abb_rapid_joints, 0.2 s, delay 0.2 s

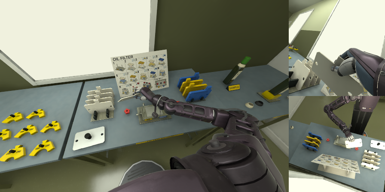R joints 20 62 -48 125 -51 -16 122, 468 -99 187, 54 62 -57, 62 18 77, 0, tips 16 36 104, 18 47 106, 5 44 105, -10 40 101, -22 41 91. Torso joints 733. Base. Head -20 50. Camera 123 -29 600, 60 -22 -77, -34 -94 0
MoveAbsJ [20.3,62.0,-48.4,124.7,-50.6,-16.0,121.9], vmax, fine, tool0;
g_MoveTo 0.0;
Set_thumb [16.2,36.2,103.7];
Set_index [18.0,46.9,105.6];
Set_middle [5.3,43.5,104.8];
Set_ring [-10.1,40.4,101.2];
Set_little [-22.2,41.2,91.2];
Set_torso [733.0];
Set_base [0.0,0.0,0.0];
Set_head [-20.1,50.0];

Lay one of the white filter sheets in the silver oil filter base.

MoveAbsJ [-7.0,58.8,-27.3,124.9,-100.5,-24.9,149.9], vmax, fine, tool0;
Set_thumb [15.2,72.2,78.6];
Set_index [15.6,21.3,91.1];
Set_middle [4.4,33.1,99.1];
Set_ring [-9.6,39.0,100.4];
Set_little [-22.5,41.7,91.3];
Set_torso [734.9];
Set_base [0.0,-0.1,0.0];
